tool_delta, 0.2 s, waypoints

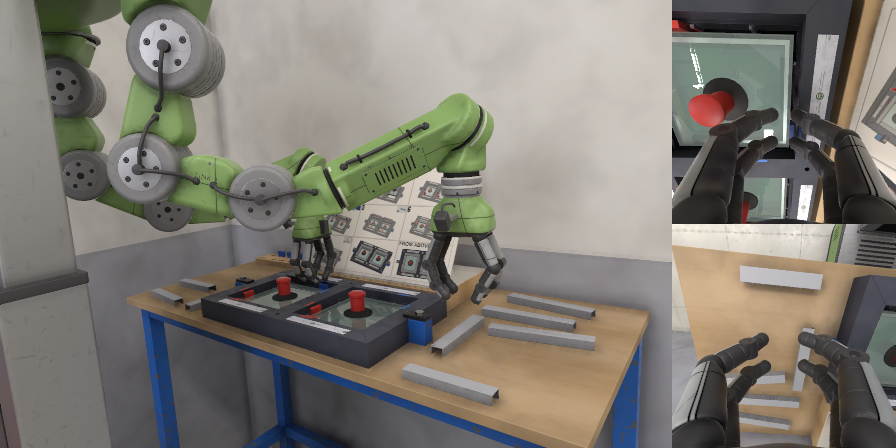R 186 230 703, 0 100 0, -84 0 55, 32, tips 18 -24 147, 18 24 146, -18 24 147, -18 -24 147. L -68 289 1062, 0 100 0, 65 0 76, 13, tips 18 14 146, 18 -14 147, -18 -15 146, -18 14 146. Base. Camera 351, -1 16 99, 100 7 0

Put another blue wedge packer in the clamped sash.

R500500500500500500499t500500501i500500500m500500500r500500500 L500510500500500500501i500500500m500500500r500500500 B500500500
